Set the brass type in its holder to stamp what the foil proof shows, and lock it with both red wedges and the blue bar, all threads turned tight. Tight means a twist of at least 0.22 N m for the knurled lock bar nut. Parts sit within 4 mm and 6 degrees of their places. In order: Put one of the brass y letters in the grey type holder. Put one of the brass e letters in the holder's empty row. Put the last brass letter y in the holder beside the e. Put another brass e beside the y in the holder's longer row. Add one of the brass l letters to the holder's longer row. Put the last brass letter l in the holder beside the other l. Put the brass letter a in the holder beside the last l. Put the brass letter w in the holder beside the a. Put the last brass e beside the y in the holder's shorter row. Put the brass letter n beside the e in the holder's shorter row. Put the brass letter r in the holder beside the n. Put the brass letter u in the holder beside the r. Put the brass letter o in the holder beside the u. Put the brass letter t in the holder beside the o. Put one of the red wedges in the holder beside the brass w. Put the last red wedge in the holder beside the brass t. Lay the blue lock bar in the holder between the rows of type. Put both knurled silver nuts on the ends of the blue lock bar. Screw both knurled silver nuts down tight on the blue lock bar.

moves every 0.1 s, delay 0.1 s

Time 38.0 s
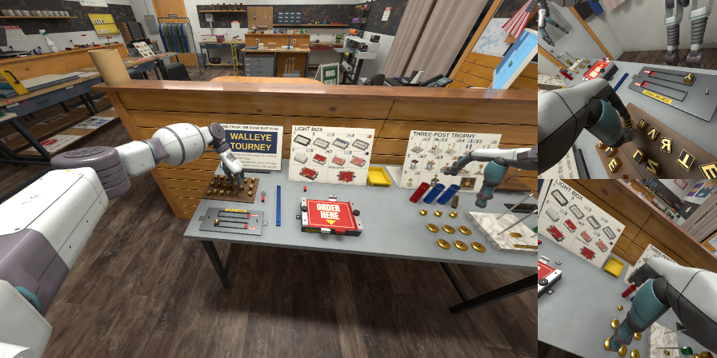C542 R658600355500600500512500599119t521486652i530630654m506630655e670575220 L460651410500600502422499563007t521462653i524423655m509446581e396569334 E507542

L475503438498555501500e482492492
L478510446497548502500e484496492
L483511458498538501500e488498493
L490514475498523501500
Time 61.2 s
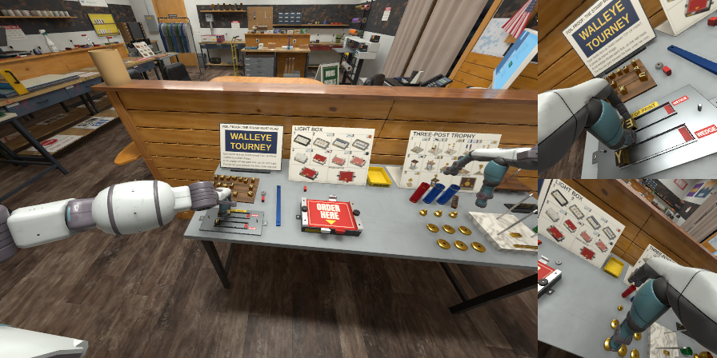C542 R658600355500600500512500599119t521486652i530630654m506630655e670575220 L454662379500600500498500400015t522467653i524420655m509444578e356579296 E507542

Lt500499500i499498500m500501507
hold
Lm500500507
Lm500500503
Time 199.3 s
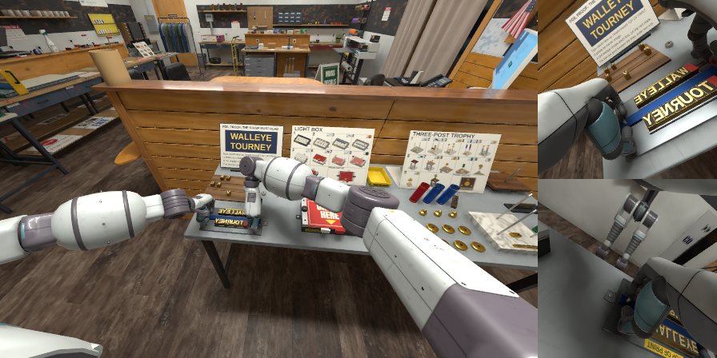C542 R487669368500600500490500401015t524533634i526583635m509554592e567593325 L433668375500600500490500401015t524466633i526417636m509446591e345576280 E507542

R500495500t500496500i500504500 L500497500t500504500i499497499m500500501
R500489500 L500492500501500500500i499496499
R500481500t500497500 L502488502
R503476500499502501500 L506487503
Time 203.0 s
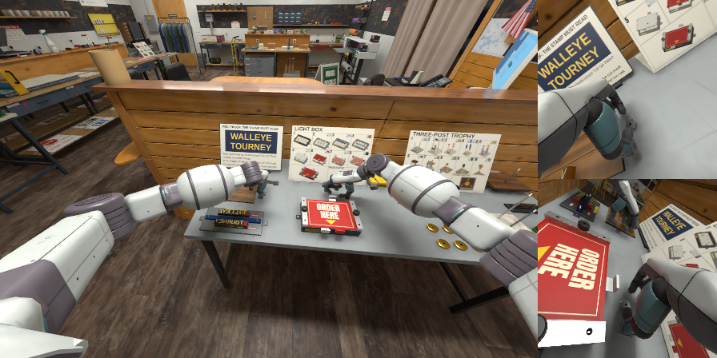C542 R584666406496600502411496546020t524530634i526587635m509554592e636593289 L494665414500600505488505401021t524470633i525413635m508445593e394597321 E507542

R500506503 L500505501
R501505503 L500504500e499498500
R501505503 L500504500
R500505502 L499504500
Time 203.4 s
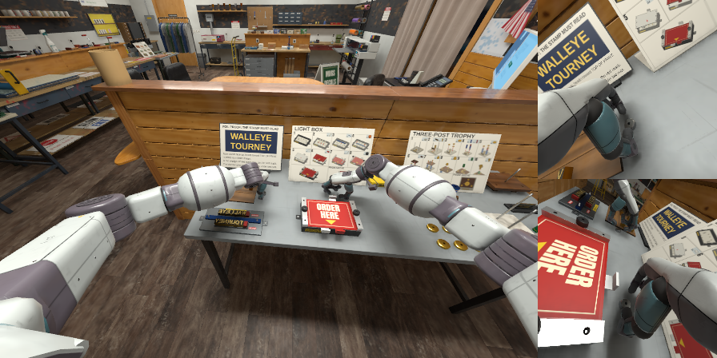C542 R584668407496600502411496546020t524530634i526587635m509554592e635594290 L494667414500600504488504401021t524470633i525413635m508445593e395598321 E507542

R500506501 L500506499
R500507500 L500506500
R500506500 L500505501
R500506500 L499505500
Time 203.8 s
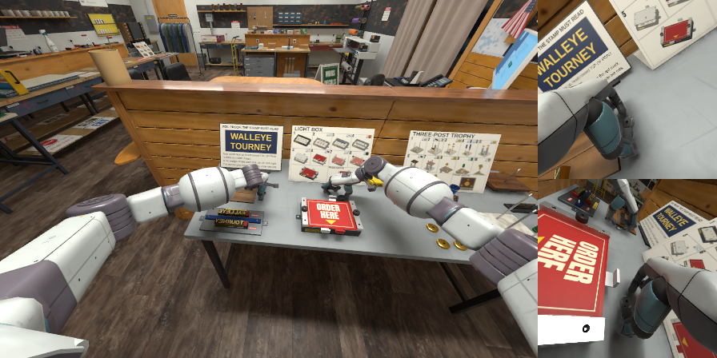C542 R584670408496600502411496546020t524530634i526587635m509554592e633595291 L494669414500600505488505401021t524470633i525413635m508445593e395598321 E507542

R500505500 L500505500
R500502500
R500502500 L500501500
hold
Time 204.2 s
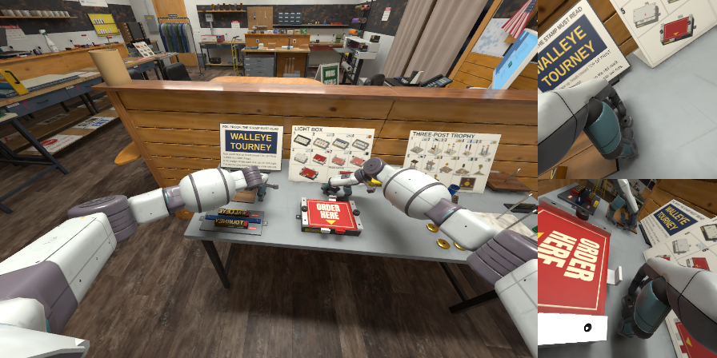C542 R584673408496600502411496546020t524530634i526587635m509554592e633596291 L493671414500600505488505401021t524470633i525413635m508445593e396599321 E507542

hold
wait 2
L500501500
L500502500
R500501500
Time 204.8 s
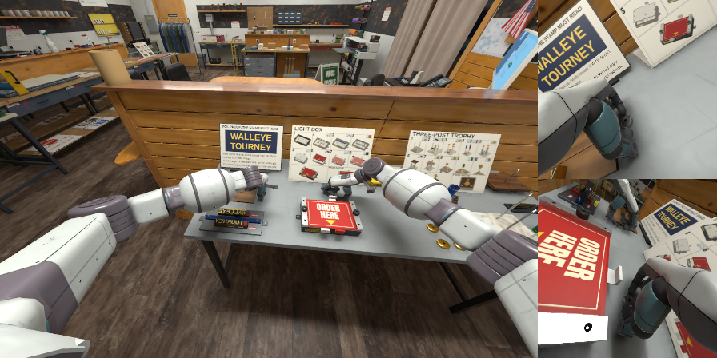C542 R584673408496600502411496546020t524530633i526587635m509554592e633596291 L493671414500600505488505401021t524470633i525413635m508445593e395599321 E507542

Rt500503500i500497500 L501501501t500498500i500502500
Rt500505500i500495500 Lt500496500i500505500
Ri500495500
Ri500495500 Lt500497500i500505500
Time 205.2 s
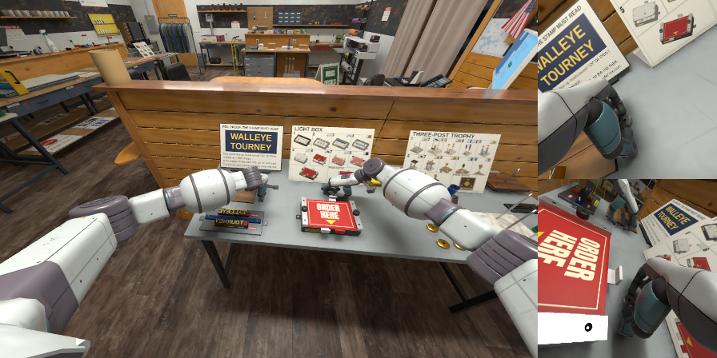C542 R584673408497600502411496546017t524532633i526584635m509554592e633596291 L494672414500600505488505401018t524469633i525415635m508445593e396599321 E507542

Ri501495500 Li501505500
Rt500501500i501495500 Lt500498500
R500501500t500502500i501495500 Lt500498500i501505500
Rt500499500i500499500 Lt500497500i499500500
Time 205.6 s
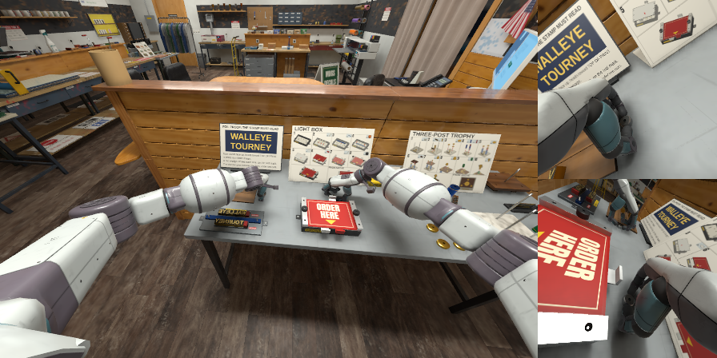C542 R584673408496600502411496546011t524535633i526579635m509554592e633596291 L494672414500600505488505401012t524465633i526421635m508445593e396599321 E507542

Rt500503499i500497498m500500499 L500501500t500499499i500502499m500500499
Rt501507497i501494496m500499496 L500502500t501496498i501505497m500500496
Rt501509497i501492496 Lt501493497i502509496
R500501501m500500496 Lm500500496
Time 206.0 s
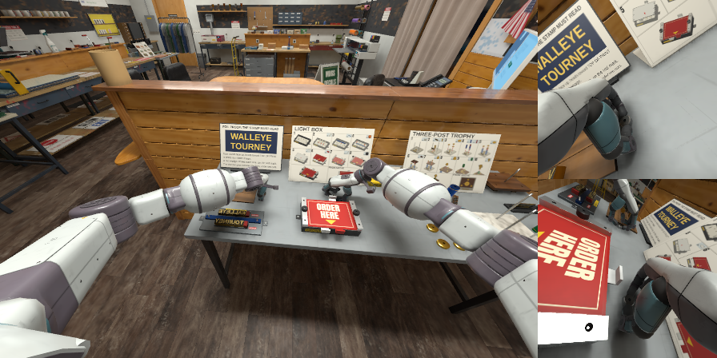C542 R584673408496600502411496546009t524536633i526577635m509554591e633596291 L493672414500600505488505401010t524464632i526422635m508445592e396600321 E507542

R500501501t501508497i501491497m500500496 L500501500t501492498i501509497m500500496
Rm500500496 Lm500500496
Rm500500496 Lt501491498m500500496
Lm500500496
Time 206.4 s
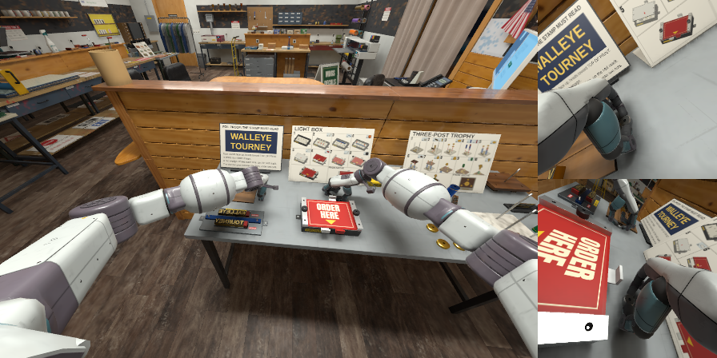C542 R584673408496600502411496546008t524537632i526576635m509553586e632596291 L494672414500600505488505401009t524463632i526423635m508445586e396600321 E507542

Rm500500496 L500502500
Lm500500496
hold
Rm500501498
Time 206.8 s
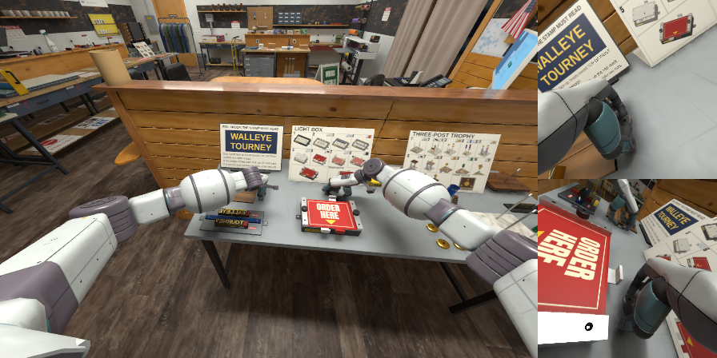C542 R584673408496600502411496546008t524537632i526576635m509553581e632596291 L494672414500600505488505401009t524463632i526423635m508445582e396600321 E507542

Lm500499498
hold
Rm500502499
R500500501 L500501501
R500495501 L500497501
R500488501 L499493501
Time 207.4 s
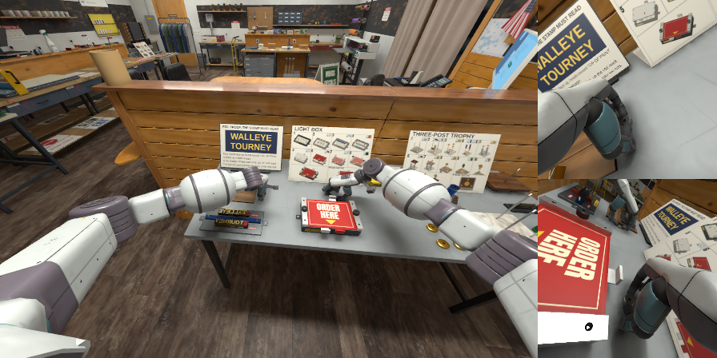C542 R584673408496600502411496546009t524537632i526577635m509556579e632596291 L493672414500600504488504401009t524463633i526423635m508444579e396600321 E507542

R500478501500500501500 L498487500
R499470500 L496483497
R499465499 L490481493
R492464496499502500500 L483481489
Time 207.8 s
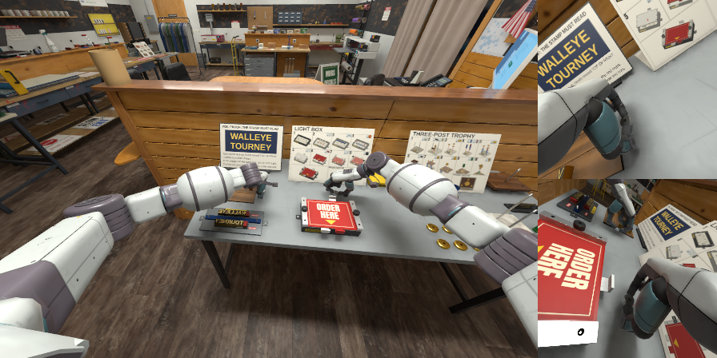C542 R584663408496600502411495546009t524537632i526577635m509556579e635593291 L492666414500600505488505401009t524463633i526423635m508444579e394598321 E507542

R475469490499509500500e517486490 L475481485
R456479482500515500500e518489485 L469484480e467486485
R444489475500519500500 L464487477e464485481
R438493473500521501500e505510486 L462489476e463485477
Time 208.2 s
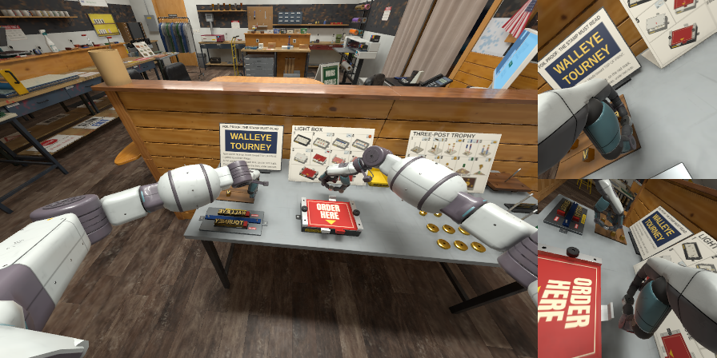C542 R572653403497600502419496558009t524537632i526577635m509556579e641588287 L482659407500600505488505401009t524463633i526423635m508444579e383594316 E507542

R435498472500523501500e492532487 L460493474499499500500e463487474
R434501473500524501500e484540492 L459496473e463486472
R434500474501524500500e479535499 L458497473
R434500474501524500500 L458499473
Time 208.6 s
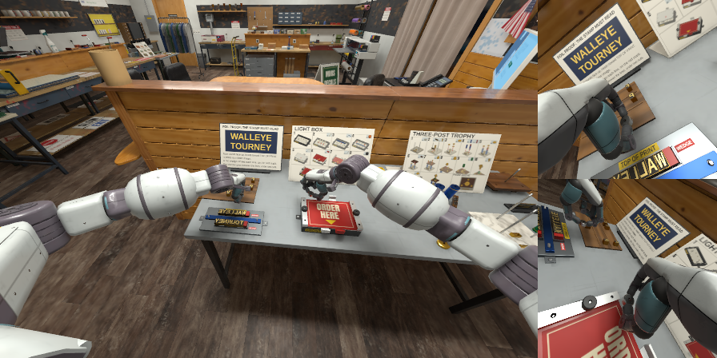C542 R546651392497600503442496581009t524537632i526577635m509556579e639597282 L466656396500600505489505401009t524463633i526423635m508444579e368588306 E507542

R433502472500524500500 L458500473499499499500
R434503472500524500500 L458502473
R434506473500524499500 L458504474499499500500
R434508473500524499500e440536518 L461505475
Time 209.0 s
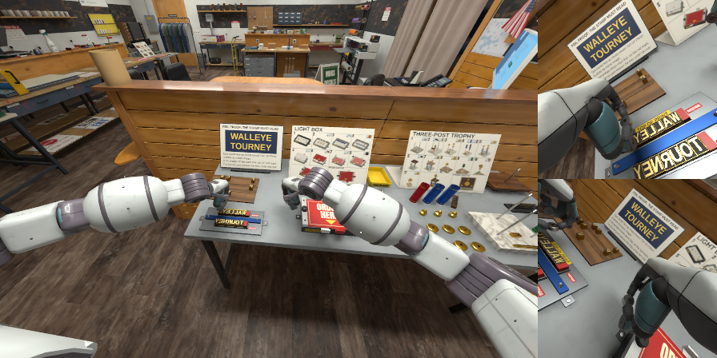C542 R520651381497600504472495596009t524537632i526577635m509556579e626611286 L449656385501600505490505401009t524463633i526423635m508444579e354581292 E507542

R434511473500523499500e434533517 L467506479
R441513476500521498500e435530513 L474508483
R456518481499516498500e447524506 L482508489
R473522488499510498500e466516501 L487509492
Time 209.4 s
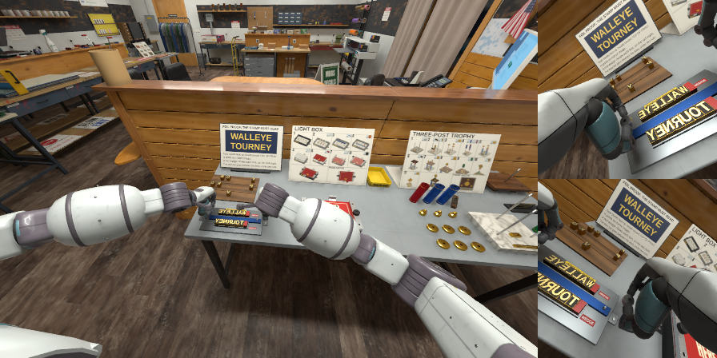C542 R495655371498600505503495600009t524537632i526576635m509556579e601625291 L436659377500600505490505401009t524463633i526423635m508444579e346575280 E507542

R489521495 L493507495
R498516499 L497506497
R501511500500500500500 L499505499
R500506500
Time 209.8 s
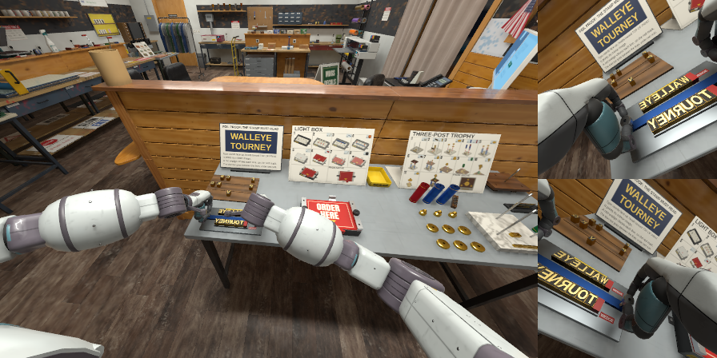C542 R491662369500600505509495600009t524537632i526576635m509556579e592630291 L433662375501600504490504401009t524463633i526423635m508444579e344574277 E507542

hold
R499501500 L500501499
R500501499
hold
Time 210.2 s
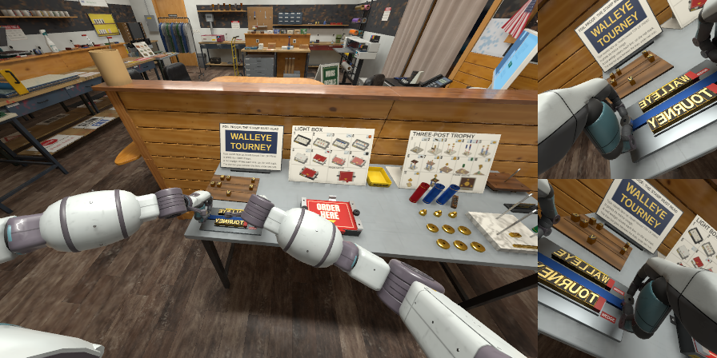C542 R491664369500600505509495600009t524537632i526576635m509556579e592630290 L433662375501600504490504401009t524463633i526423635m508444579e344574277 E507542

hold
hold
R499500500
R498501500 L500501500
R497502500 L500503500
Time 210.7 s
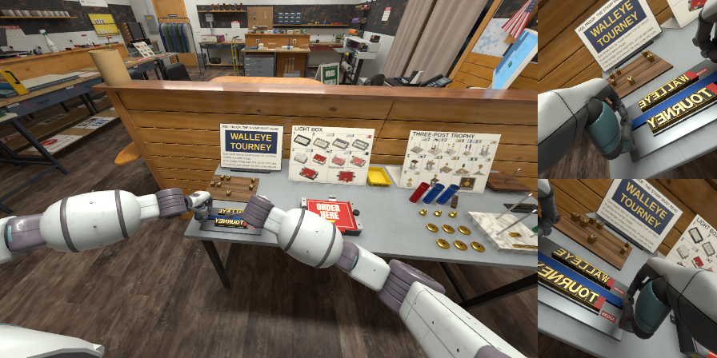C542 R491664368500600505509495600009t524537632i526576635m509556579e592630290 L433662375500600504490504401009t524463633i526423635m508444579e344574277 E507542

R498503499 L500504500
R499503499 L500504500
R500503500 L500503500
R500503500 L501503500
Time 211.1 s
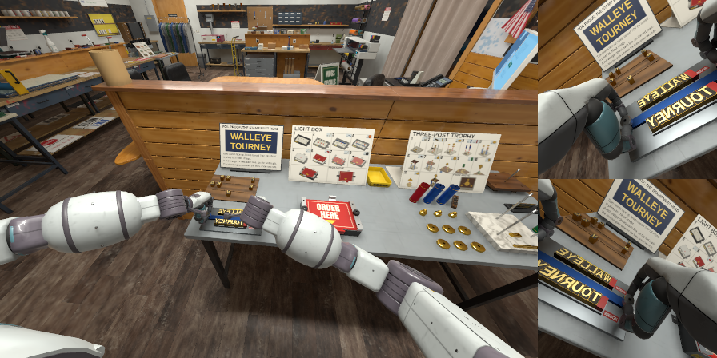C542 R490665368500600505509495600009t524537632i526576635m509556579e591631290 L433664375500600504490504401009t524463633i526423635m508444579e344575277 E507542

R500504500 L501503500
R500505500 L500504500
R500505500 L500505500
R500504500 L500504500
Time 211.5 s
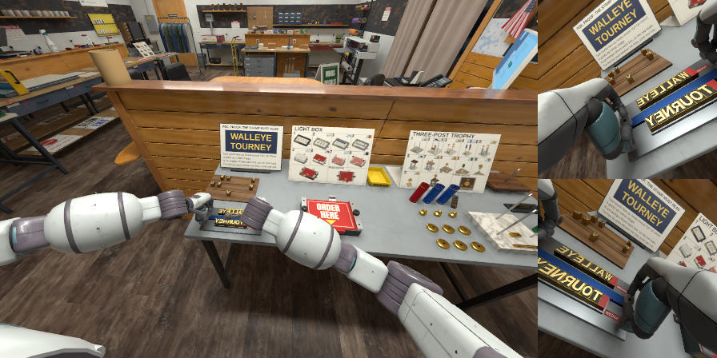C542 R490666368500600505509496600009t524537632i526577635m509556579e591631289 L433665375500600504490504401009t524463633i526423635m508444579e344575278 E507542

hold
R500500500 L500500500
hold
hold
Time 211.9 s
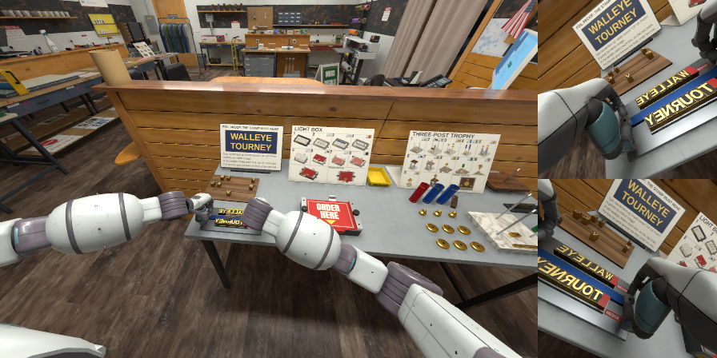C542 R490667369500600505509495600009t524537632i526577635m509556579e591632289 L433666375501600504490504401009t524463633i526423635m508444579e344576278 E507542

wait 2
R500500500
Rt501504499i501495498 Lt500495498i501505498
Rt500501500i500499500 Lt500499500i500501500
Rt500499500i500501500 Lt500501500i500499500
hold
Rt500499500 Lt500501500i500499500
Rt500498500i500501500 L501500500t500501500
Rt500495500i499504500 Lt500505500i499496500
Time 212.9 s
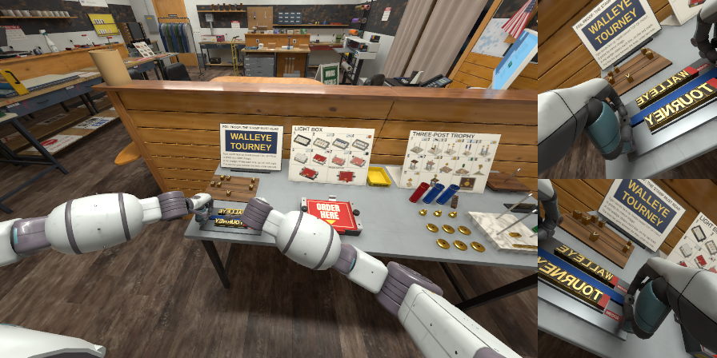C542 R490667368500600505509495600011t524535632i526578635m509556579e591632289 L433666375500600504490504401012t524465633i526421635m508444579e344576278 E507542

Rt500491502i499510500m500499506 L500500500t500509501i499491499m500501506
Rt500494501i499508500m500498509 Lt500506500i499492499m500500507
Rt500499500i499504500m500498509 Lt500502500i499496500m500500507
Rm500500507 Lt500498500m500500507
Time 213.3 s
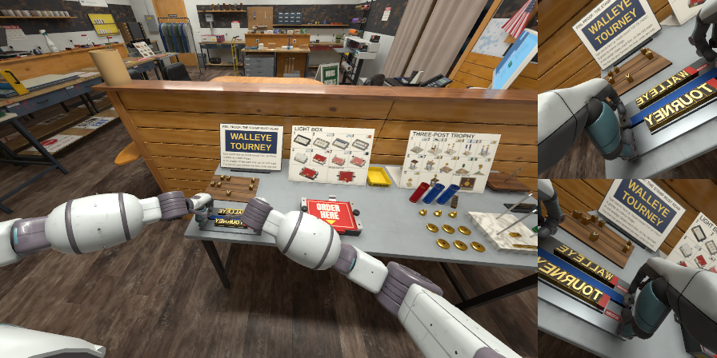C542 R490667368500600505509495600023t524528634i525587635m509554585e591632289 L433666375500600504490504401023t524472633i525413635m508445584e344576278 E507542

R500499500m500500505 L500499500i500501500m500501506
R500496500t500501500m500500504 L500496500m500501506
R500491500 L501491500
R499488500 L502488499
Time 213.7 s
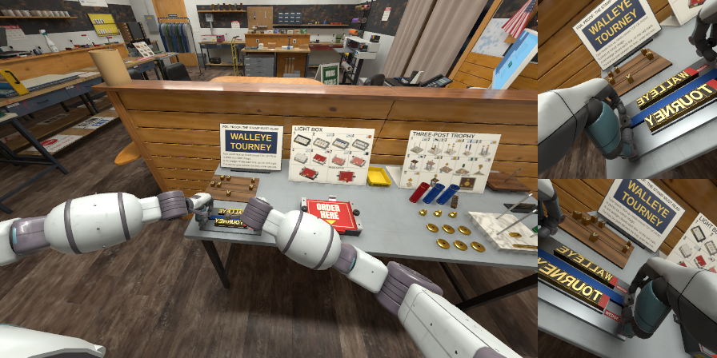C542 R490666368500600505509495600020t524530633i525587635m509554592e591632289 L433665375500600504490504401020t524470633i525413635m508446592e344575278 E507542

R498488500 L502489499
R498492500 L501492500
L500496500
L500499500
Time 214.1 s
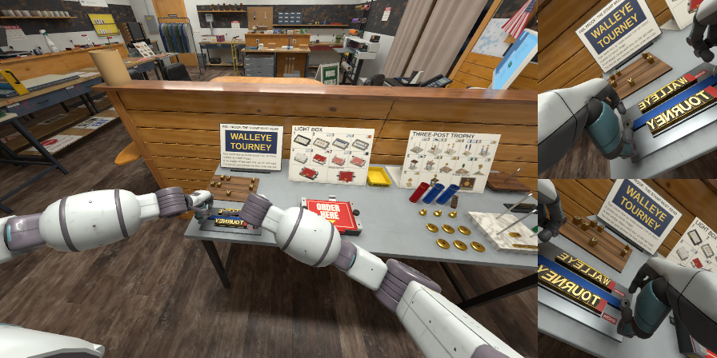C542 R489661368500600505509495600020t524530633i525587635m509554592e590631291 L434661375500600504490504401020t524470633i525413635m508446593e344574277 E507542

R500500500
hold
Li500499502
Lt501506508i498491511
Lt500521518i496476518
Lt501531519i497468516
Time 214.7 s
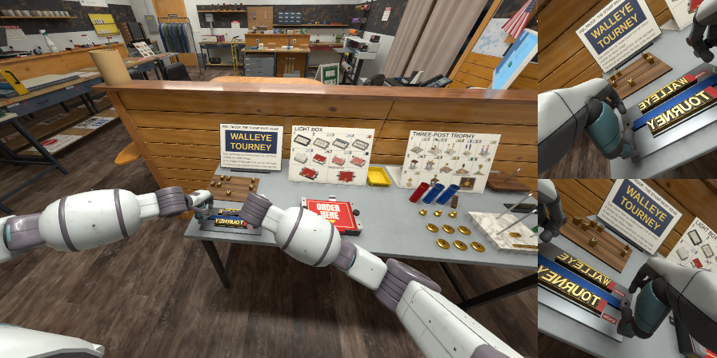C542 R489661368500600505509495600020t524530633i525587635m509554592e590631291 L434661375500600504490504401026t524473638i524407643m508446593e344574277 E507542

Lt499534510i499468506
Lt498525501
Lt497513498
hold
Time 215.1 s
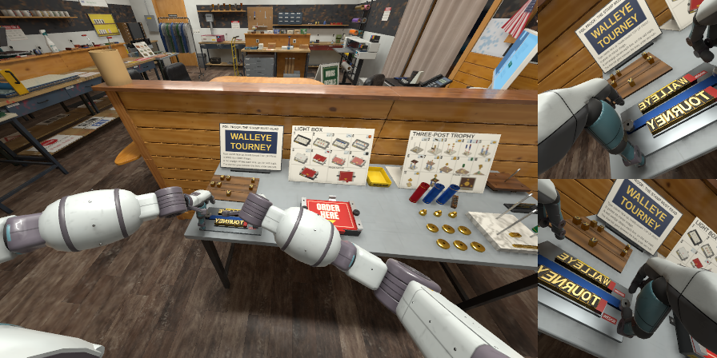C542 R489661368500600505509495600020t524530633i525587635m509554592e590631291 L434661375500600504490504401082t523511653i522371653m508446593e344574277 E507542

hold
Lt500501500
hold
Rt500500501i500501501
Rt501495508i499507510
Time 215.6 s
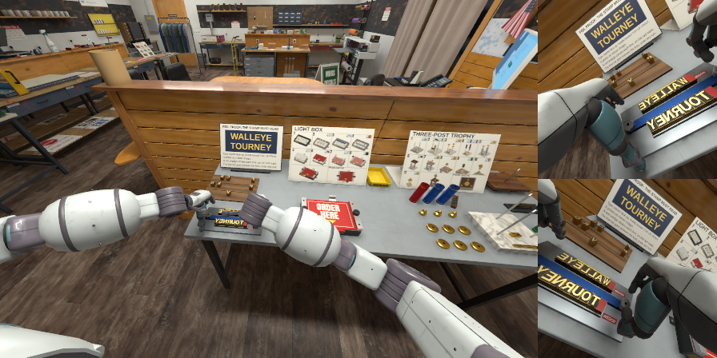C542 R489661368500600505509495600020t524530633i525587635m509554592e590631291 L434661375500600504490504401086t522514652i522370653m508446593e344574277 E507542

Rt500481518i496522518
Rt502470519i497535516
Rt501465511i498532507
Rt498475502i500516500
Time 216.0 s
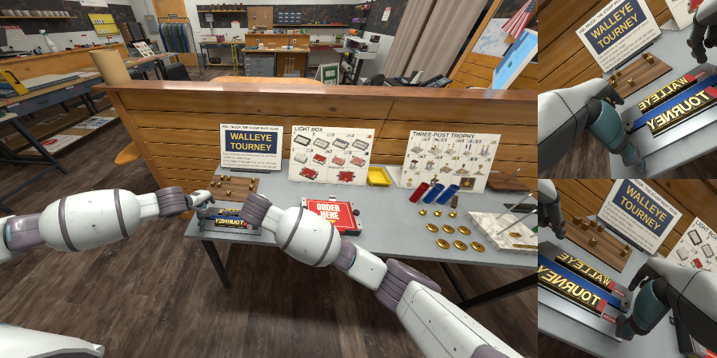C542 R489661368500600505509495600049t525512650i521610653m509554592e590631291 L434661375500600504490504401086t522514652i522370653m508446593e344574277 E507542

Rt496488498i500507498
Rt496495498
Rt498497499
hold
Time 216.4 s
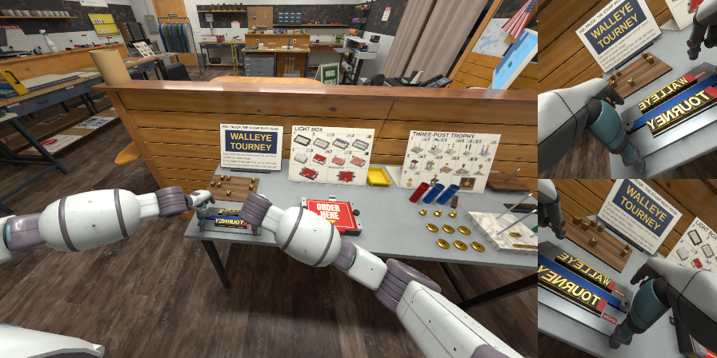C542 R489661368500600505509495600082t522488652i521629653m509554592e590631291 L434661375500600504490504401086t522514652i522370653m508446593e344574277 E507542

hold
hold
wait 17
Rt500501501i500495502 Lt500499500i500501500
Rt500504501i500488502 Lt500496501i500504501
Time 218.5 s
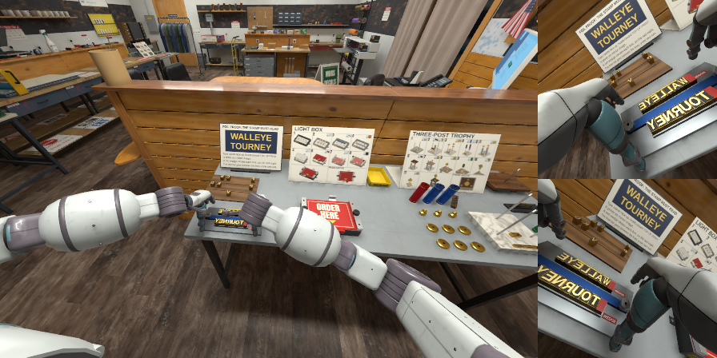C542 R489661368500600505509495600085t521486652i521629652m509554592e590631291 L434661375500600504490504401085t522514652i522370653m508446593e344574277 E507542

Rt500507502i500485502 Lt500493502i500507502
Rt500509501i500486500 Lt500491501i500509501
Rt500511501i500490500 Lt500489501i500510501
Rt500511500i500496500 Lt500489500i500510500
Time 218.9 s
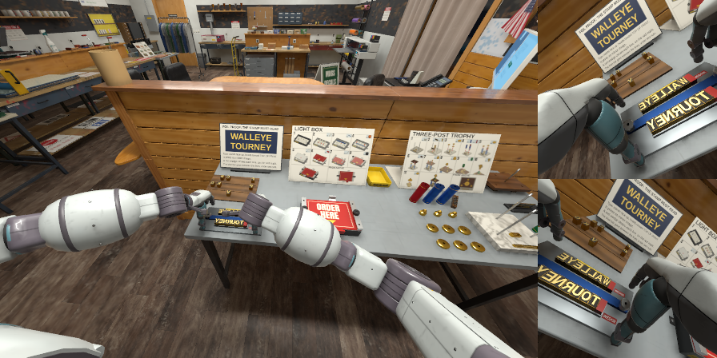C542 R489661368500600505509495600068t521495654i521612654m509554592e590631291 L434661375500600504490504401072t522505654i522380655m508446593e344574277 E507542

Rt500510499i500497500 Lt499490500i499510500
Rt500503500 Lt499491500i499505500
Rt500502500i501493500m500500499 Lt500497500i500505500
Rt500501500i500499500m500500501 Lt500498500
